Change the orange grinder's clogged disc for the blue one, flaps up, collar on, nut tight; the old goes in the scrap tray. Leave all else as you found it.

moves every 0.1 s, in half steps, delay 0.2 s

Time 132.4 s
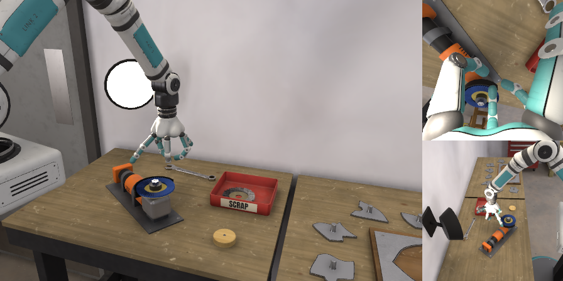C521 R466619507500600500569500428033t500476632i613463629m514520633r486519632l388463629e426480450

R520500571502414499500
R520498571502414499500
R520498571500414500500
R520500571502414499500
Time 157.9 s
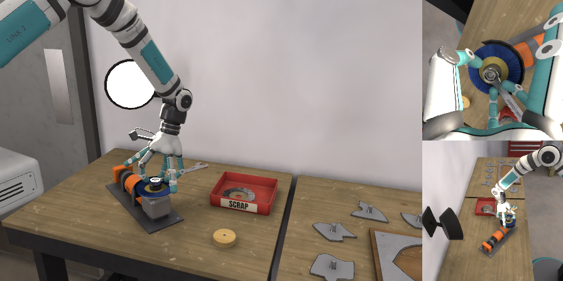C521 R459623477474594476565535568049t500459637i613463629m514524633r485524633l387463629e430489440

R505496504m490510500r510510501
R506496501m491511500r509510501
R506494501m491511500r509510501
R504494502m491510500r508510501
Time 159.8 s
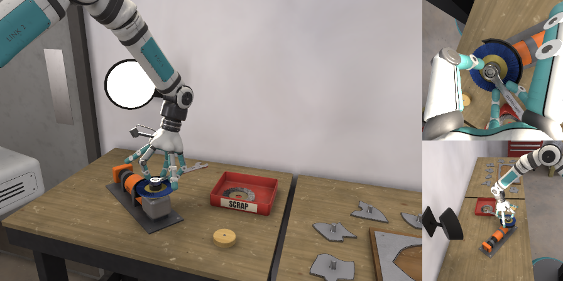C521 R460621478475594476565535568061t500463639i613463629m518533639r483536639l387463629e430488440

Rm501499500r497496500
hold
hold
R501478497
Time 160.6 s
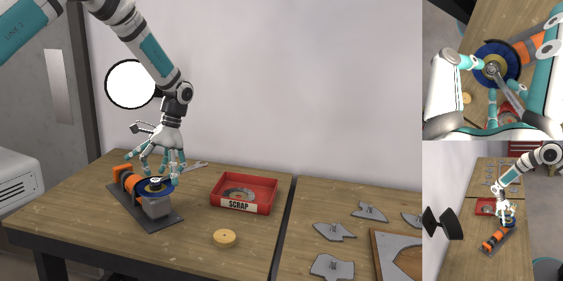C521 R460617478475594476564535569058t500463638i613463629m522530638r478530638l387463629e428486439

R536508536524426508500t500498502i500500499m499499498r501499498l501500500
R534506537526422507500t500499499l500500499
R534504537525420505500t500504499i499501501m497496498r503496498l501500501
R534506537523418502500t500500499i502500498m500500499r500500499l499500499
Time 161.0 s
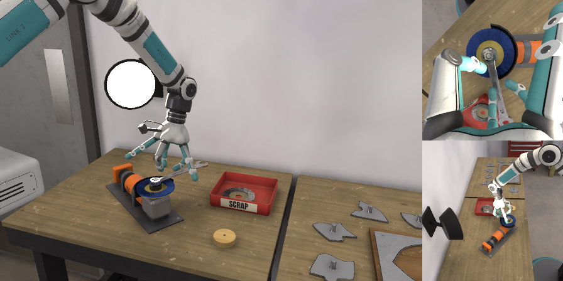C521 R466617484479596480526525593048t500469634i612463630m519526635r481526635l389464630e430488440

R537508538520418501500i502499498l499500500
R537508538520420501500t500498499
R536508536517426501500
R532516531512444500500i504499496
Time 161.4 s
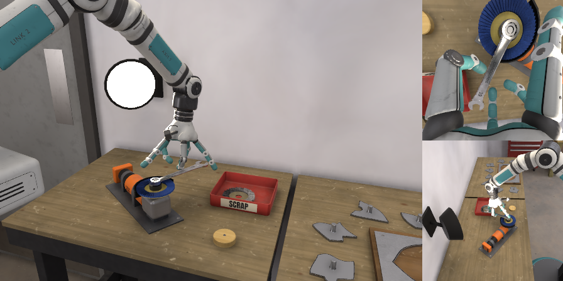C521 R475619494487598486465508593046t500468633i609465633m518525633r482525633l388464629e431493443

R529526529509464499500
R516532518504484499500
R505530504502496499500
R499526498
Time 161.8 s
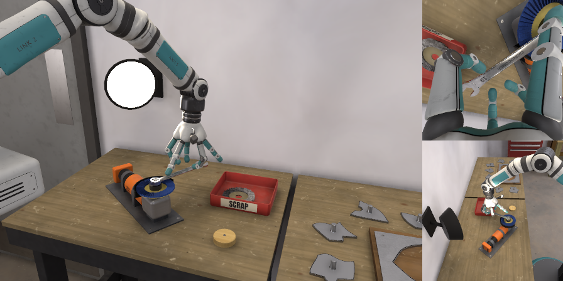C521 R482623502491599491428500569048t500468632i609464632m519525633r481526633l387464629e434500446

R498520497
hold
R501502497
hold
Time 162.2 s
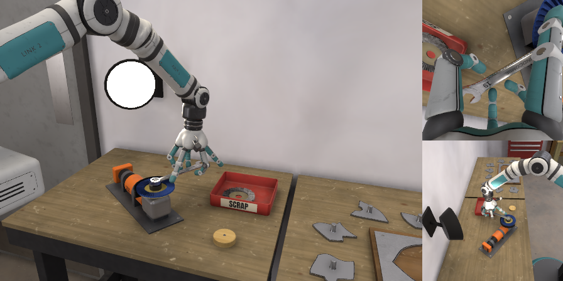C521 R483630503491599491427500568048t500468632i609464632m519525633r481526633l387464629e435504448

hold
Rt500501500m499499500r501498500
R500498500t500505500m497496500r503496500
R502498499t500508500m495493500r505493500
R501498497500502500500t500510500m494491500r506491500
R502498496t500508500m493491500r507491500
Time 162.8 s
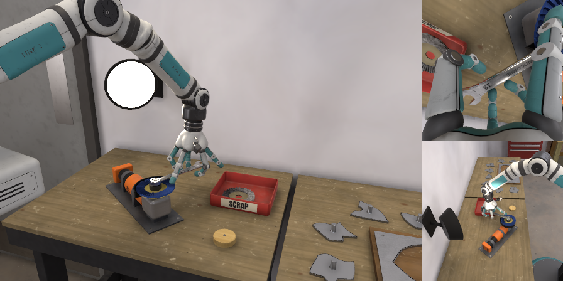C521 R483630503492599491427500568045t500470632i609464632m518524633r482524633l387464629e436504448

R502498496500502500500m497496500r503496500
R501498494500504500500t500504500m497496499r503495499
R503496493t500504500
R504494495503504498500t500502500m499499500r501499500
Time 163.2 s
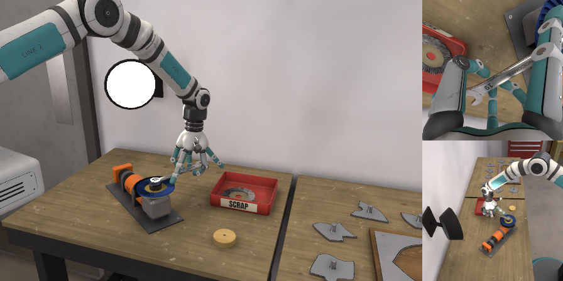C521 R483630502491599491428500569022t500480632i609464632m511515633r489515633l387464629e436504448

R504492495504504495500t500503498i502499498m498497498r503497498l501500501
R503490493504504495500t500506495i499500501m495493495r505494495l504501504
R506492491504506495500t500507494i496501504m495493494r505493494l507502506
R514494481503518498500t500506496i494502505m496494496r504495496l507502506
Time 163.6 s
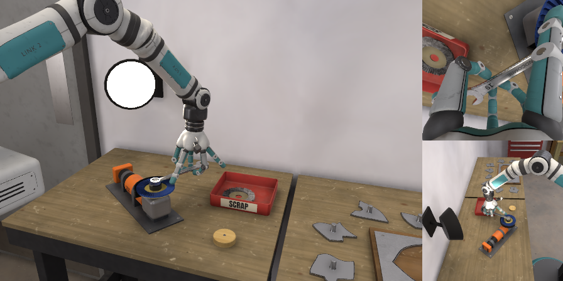C521 R484629502493599493430500571017t500483632i609464632m510514633r491513633l387464629e436503447

R522496471502528499500t500503499i494502505m497497498r502498499l506502505
R526496464500532500500t500500502i495502504m498499500r501500501l506502505
R524496460500532500500m499499500l506502504
R521496460500532500500t500495505i508497493m502504503r497505504l491497492
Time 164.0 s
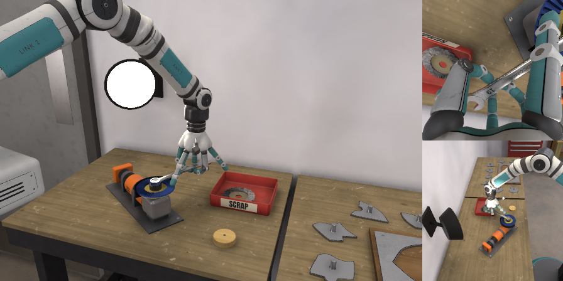C521 R487629498494600496440500580004t500490627i604466637m507509630r494507629l395466636e437500444

R519498459500532500500i511496490r497506503
R511498473502520499500i508496492m502503501r497505502l491497493
Ri504498496r497502501l496499496
Ri504499496m501500500r497499500
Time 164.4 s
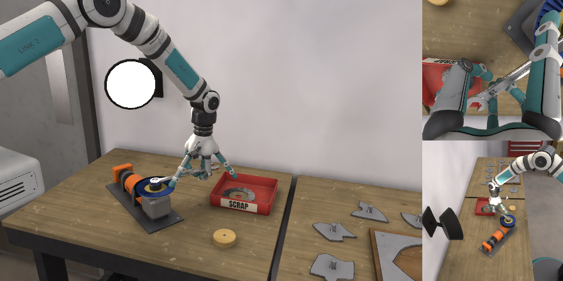C521 R492629490493600496461501592014t500486632i607465634m508513633r493513633l391465633e440499440

R499498498i504499496m501499499r497497499l498499498
Rm500498499r498496499
Rr498495499
Rm500498499r498495498
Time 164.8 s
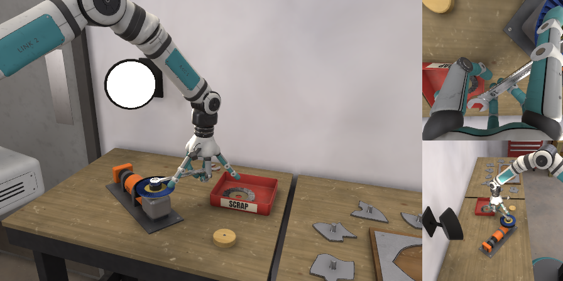C521 R492629489494600497464500593018t500485633i609465633m510514634r491517634l390464632e440498439

Rm500498499r499494498
R503498493500504500500m500498499
R507496478501516502500m499498499r499494498
R512494464501528502500m499498499
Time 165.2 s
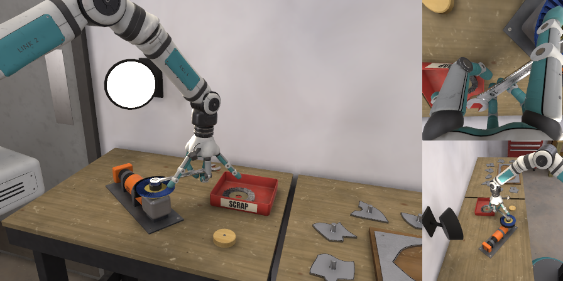C521 R492629489494600497464501593016t500485633i609465633m510513633r490514633l387463629e440498439

R513496454503532501500m499498499r499494498
R510496453502534499500
R505496453500534500500r500494498
R504496455501534502500r500494497
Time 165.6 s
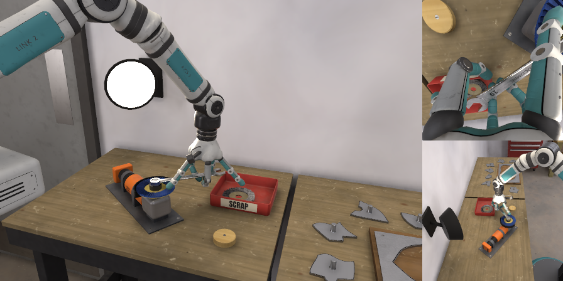C521 R494629482493600499484500599015t500485633i609465633m509512633r490513633l387463629e441496436

R502496451501534502500
R499496455500530500500
R499496472502518499500m499498498r500493496
hold
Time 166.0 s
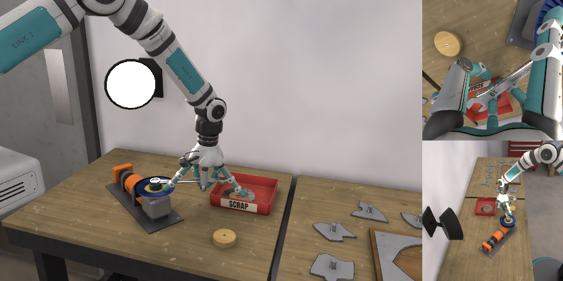C521 R495629473493600500508501600015t500485633i609465633m509512633r491514634l387463629e442493431

hold
Rr500492496
R499494491500504500500
R498494487500506500500
R498496482503508501500
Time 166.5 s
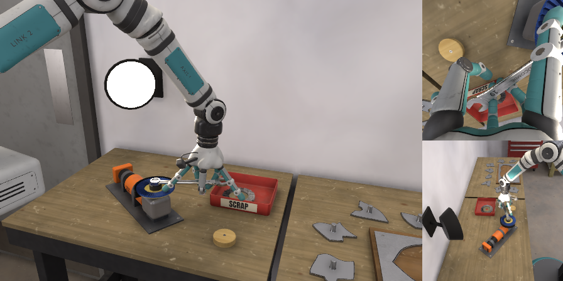C521 R495629472493600501513500599015t500485633i609465633m509512633r491513633l387463629e442492430

R497496481503510501500r500492496
R498496482502510499500m498498499r500492496
R498496482502510499500r500491496
R497494481503510501500
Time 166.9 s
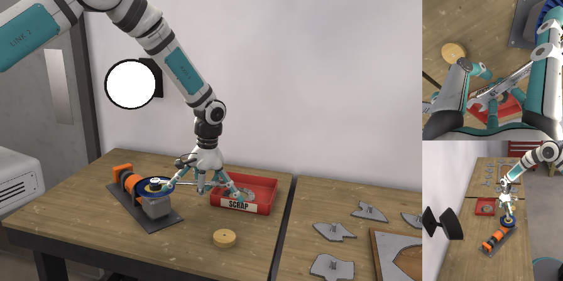C521 R494629470493600501518501598015t500485633i609465633m509512633r491513633l387463629e442491429

R497494481503510501500
R495496482502510499500
R495496482502512499500m499499498r500490496
R495496482501512502500
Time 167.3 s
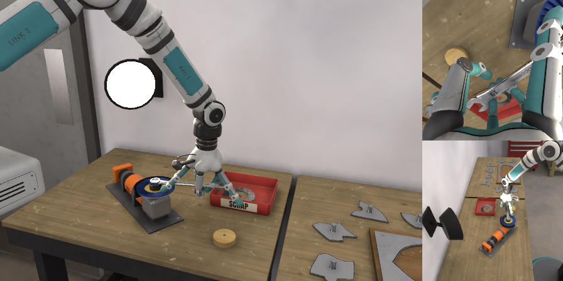C521 R494629467493600501525500597015t500485633i609465633m509512633r491513633l387463629e442490428

R495496482501510502500r500490495
R495496482502510499500
R495494482502510499500
R494494480502510499500r499490495
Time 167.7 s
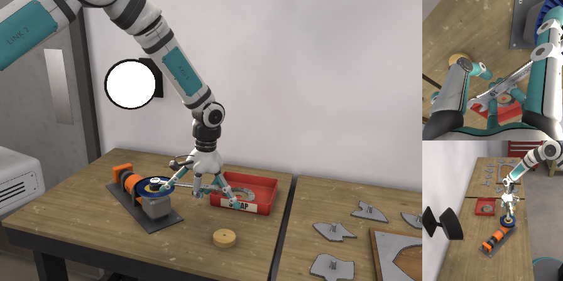C521 R493629465493600501531501595015t500485633i609465633m508512632r491513633l387463629e442489427

R494496480503512501500
R492496481503512501500r499489495
R492494481502510499500m500498499r499489494
R492494481502510499500
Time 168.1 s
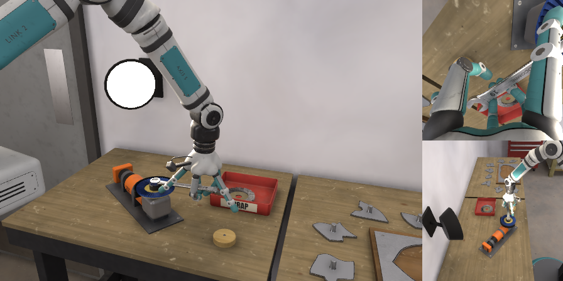C521 R493629463493600502538501593015t500485633i609465633m509512632r491513633l387463629e442488425

R492496481503512501500
R492496481503512501500r499489494
R492494481502512499500
R491494482502510499500m499499499
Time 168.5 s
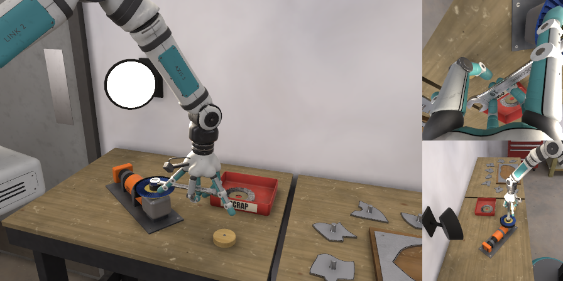C521 R492629460493600503544501590014t500485633i609465633m509512633r492513633l387463629e442487424

R491494482502510499500
R490496480502512499500r498488495
R490496480502512499500
R490494480503512501500
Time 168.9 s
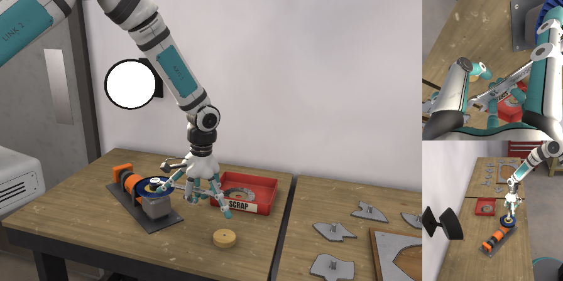C521 R491629458494600503549501587014t500485633i609465633m509512633r492513632l387463629e441485423

R490494480503512501500
R490496480502512499500r498488494
R490496480502512499500
R488494482502510499500r498487494
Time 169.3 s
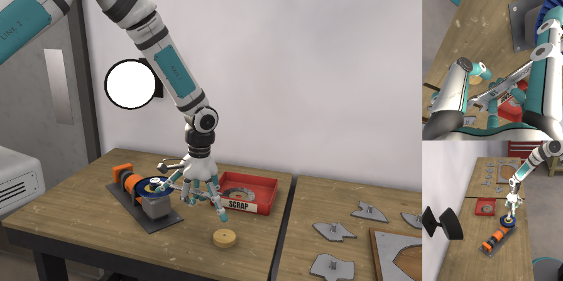C521 R489629456494600503555501583015t500485633i609465633m509512633r491513633l387463629e441484422

R488494482502512499500
R488496482502512499500
R487496480502512499500
R487494480502512499500
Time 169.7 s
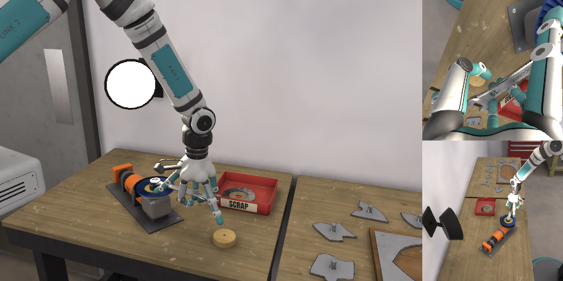C521 R488629454494600504561501579015t500485633i609465633m509512633r491513633l387463629e440483421

R485494481503512501500
R486496483503512501500r498486493
R486496483502512499500
R485494481502512499500
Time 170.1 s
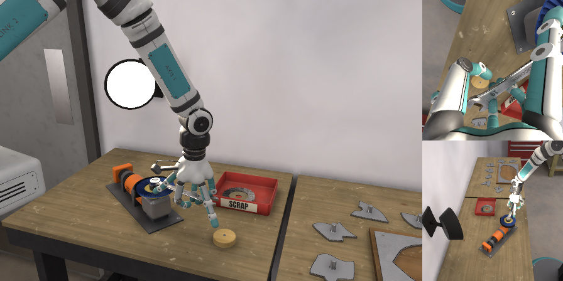C521 R487629452494600504566501575015t500485633i609465633m509512633r491513633l387463629e440482420

R485494481502512499500r497486493
R485496481502512499500
R484496482502512499500
R484494482502514499500
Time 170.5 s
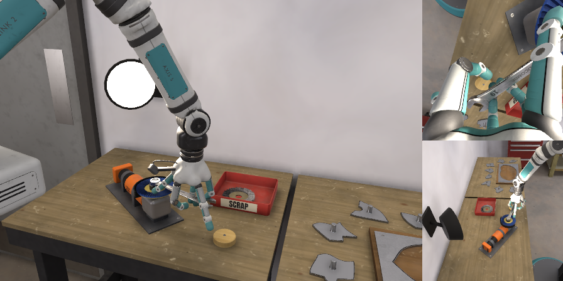C521 R485629451495600504570501571015t500485633i609465633m509512633r491513633l387463629e439481419

R482496480502514499500
R482496480502512499500
R482494480502512499500
R481494482502514499500r497485493
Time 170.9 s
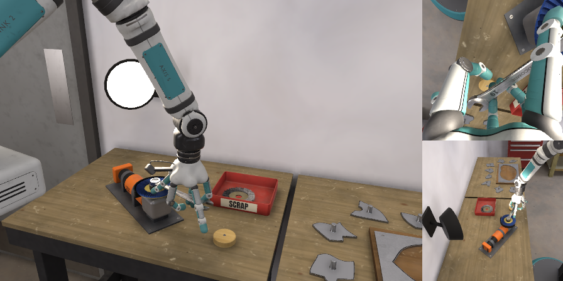C521 R484629449495600505575501566015t500485633i609465633m509512633r492513633l387463629e439480418

R482496483502514499500r497485492
R482496483502512499500
R481494482502512499500r496485492
R478494481502514499500
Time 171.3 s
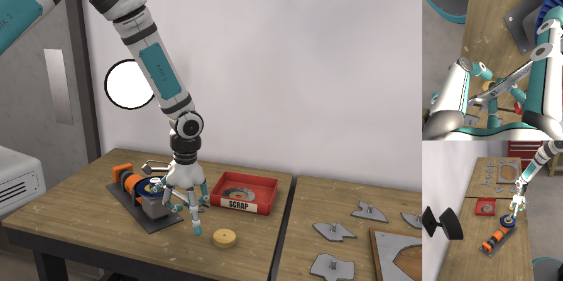C521 R482629447495600505580501561015t500485633i609465633m509512633r492513633l387463629e438479418

R479496483502514499500
R479496483502512499500
R479494483502514499500r496484493
R479494483502514499500
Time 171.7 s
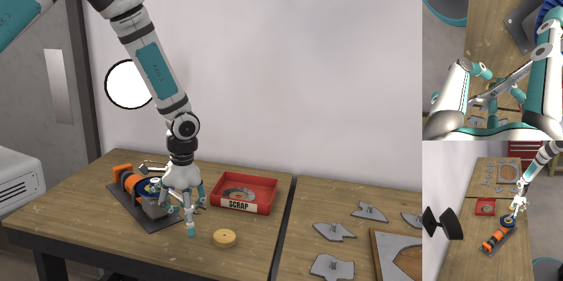C521 R480629446496600505583501556015t500485633i609465633m509512633r491513632l387463629e437478417

R477496484502514499500
R476496482502514499500r496484492
R476494482502514499500
R476494482502514499500r496483492
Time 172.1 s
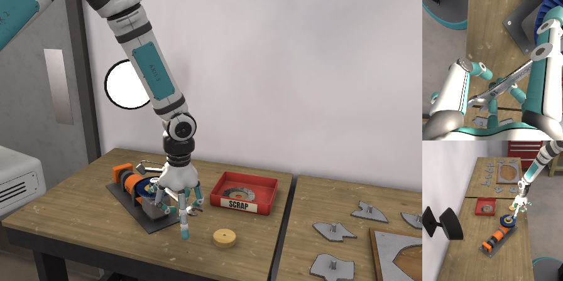C521 R478629445496600506587501550015t500485633i609465633m509512633r491513633l387463629e436477416

R476496485502514499500
R476496485502514499500
R475494483500514500500
R475494483499514498500r496483491
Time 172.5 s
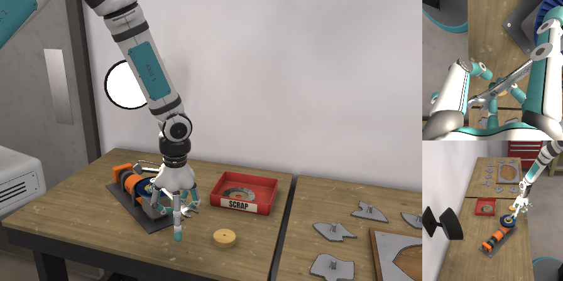C521 R476629444496600506590501544015t500485633i609465633m509512633r491513633l387463629e436476416

R473496484501514497500m499499498
R473496484502514499500r495482491
R473494484502514499500
R473494484502514499500m499499499
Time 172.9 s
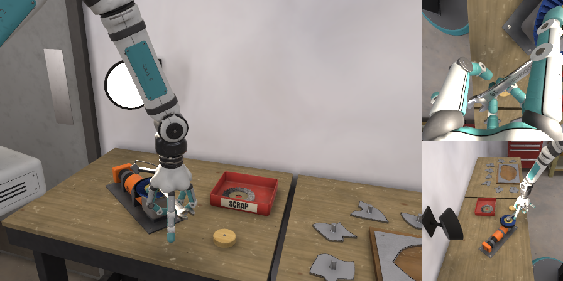C521 R474629443497600506593501538015t500485633i609465633m509512632r491513633l387463629e435475416

R474496486502514499500
R472496487501514497500
R471494485501514497500r495482491
R471494485500514500500
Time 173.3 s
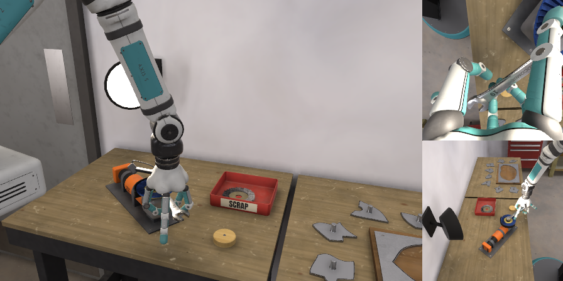C521 R472629442497600507595501532015t500485633i609465633m509512632r491513633l387463629e434475415

R470496486500514500500
R470496486502516499500
R470494486501516497500
R468494487499514498500
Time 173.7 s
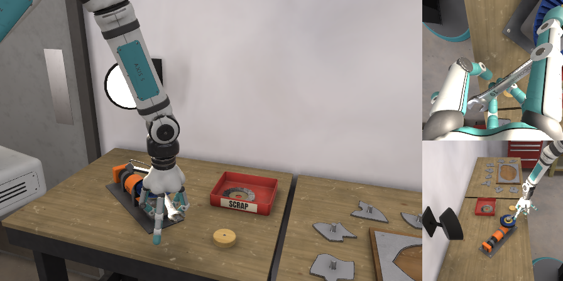C521 R470629441497600507597501526015t500485633i609465633m508512632r491513633l387463629e433474415

R468496487500514500500r495481491
R467496486500514500500m500498499
R465496487499514498500
R466496489501516497500r495480490
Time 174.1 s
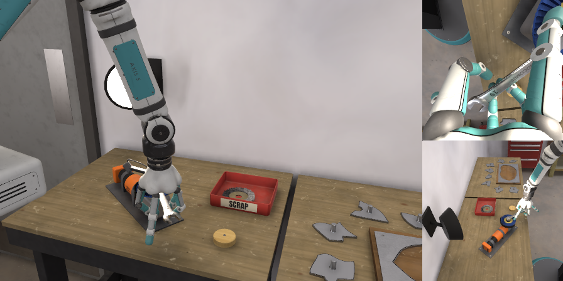C521 R468629441498600507598501519015t500485633i609465633m508513632r491514633l387463629e432473415

R466496489501516497500
R466496489499514498500
R464496488499514498500
R465496490499514498500
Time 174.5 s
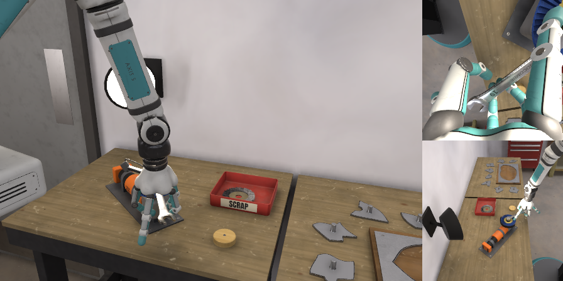C521 R465629440499600508599500512015t500485633i609465633m508512633r491514633l387463629e431472415

R500498500500496500500r496479489
Rm501498499r496479489
Rr497483490
Rm500501501r497487492
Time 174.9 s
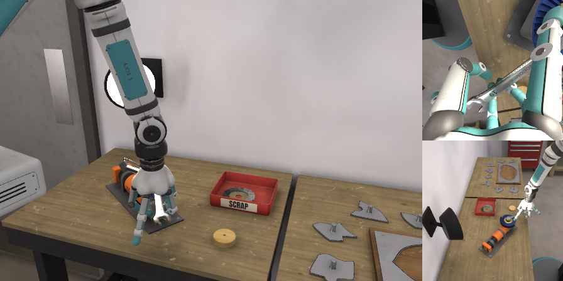C521 R465629440498600507599501511013t500485633i609465633m508512632r489509632l387463629e431472415

Rr497489493
Rr498490494
R483494492499506498500r499491494
R471492485498508497500r499492495
R463492484497508495500r499492495
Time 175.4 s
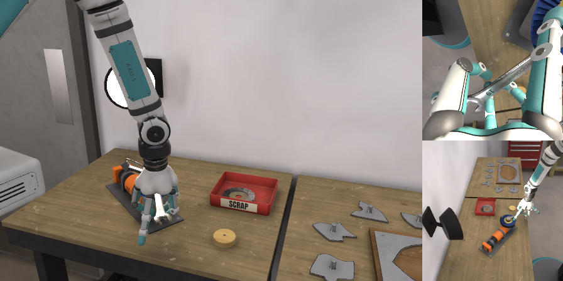C521 R465629441498600508599501512013t500485633i609465633m509512633r487505630l387463629e431473415

R465494487498508497500r499491495
R469494489499510498500r499488494
R469494489497512499500r499486493
R471496488r498483492
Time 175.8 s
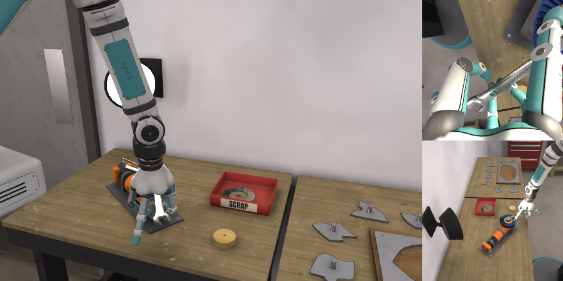C521 R463629440500600507600499509017t500485633i609465633m509513634r490515634l387463629e430471415

R473496489499506498500m499497498r498482491
Rm499496497
R476496489499506498500m499495497r498480490
Rm499495496r498479489
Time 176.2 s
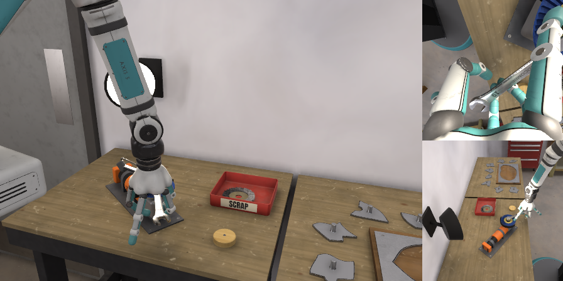C521 R462629439500600507600500506019t500485633i609465633m510515635r492518635l387463629e429471415

Rm499495496r498478489
Rm498494495r498478488
Rr498477488
Rm498494496r498477488
R475494490m498494496r497477488
R470494491499508498500r497476488
R469494489499510498500m498494496r497476487
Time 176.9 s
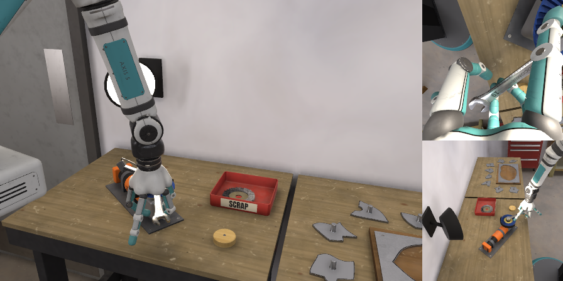C521 R462629439500600507600500506017t500485633i609465633m510513633r493517633l387463629e429471415

R467494490499510498500
R466494489m498494496r497475486
R467494486498508497500r497474486
hold
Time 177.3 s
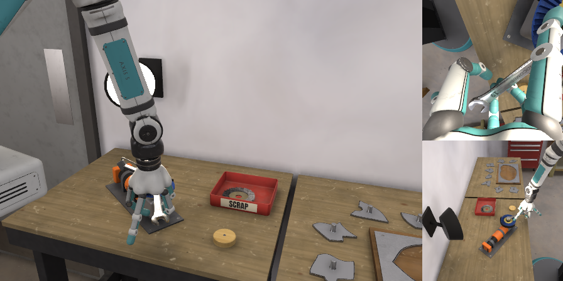C521 R462629440499600507600500503017t500485633i609465633m509513633r492517633l387463629e429471415

Rr496473485
R468494487m499494496
Rr496472484
hold
Rr496471483
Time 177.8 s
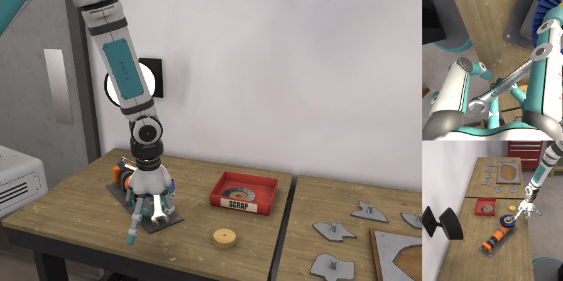C521 R462629440500600507600500503016t500485633i609465633m509512633r492517634l387463629e429471415

hold
R470494486499504498500r496470482
R477494486499498498500
R484494487498494497500r496470481
R488494489498494497500
R489494490498496497500
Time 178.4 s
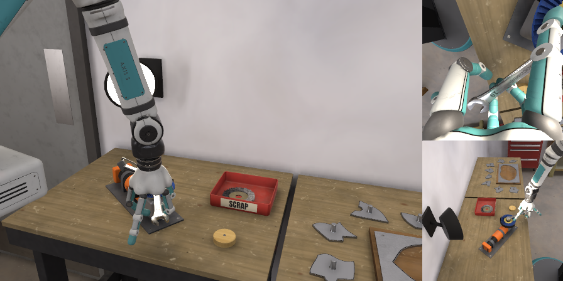C521 R462629440499600508600501506014t500485633i609465633m508512632r491514633l387463629e429471415

R489492490498498497500r497477484
R489492490499498496500t500497500m502501499r495481486
R492492491499498496500t500494499m504506499r491486488
R493494493498498497500t500491500m507510500r489492491
